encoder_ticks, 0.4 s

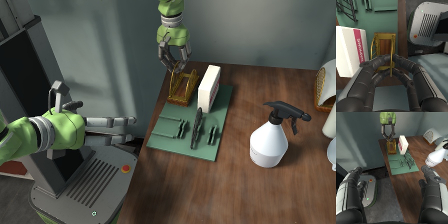R joints 28 -34 74 48 106 -138 30, 404 -156 214, 8 82 -56, 99 -2 10, 126, tips 18 -74 147, 18 74 147, -18 74 147, -18 -74 147. L joints 3 -35 57 73 38 -114 41, 400 208 107, 4 -1 -100, -99 -11 -4, 0, tips 19 3 146, 18 -6 146, -18 -6 146, -18 3 146. Torso joints 839. Camera 755 -465 674, -36 60 -71, 89 46 -6
2372,1660,2892,2595,3249,479,2395,126,18,-74,147,18,74,147,-18,74,147,-18,-74,147,2077,1652,2700,2877,2485,754,2518,0,19,3,146,18,-6,146,-18,-6,146,-18,3,146,839

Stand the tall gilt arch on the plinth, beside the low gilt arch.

2369,1664,2891,2593,3248,481,2396,126,18,-74,147,18,74,147,-18,74,147,-18,-74,147,2079,1667,2667,2861,2463,798,2494,0,18,-15,136,18,20,131,-18,18,132,-18,-23,131,839
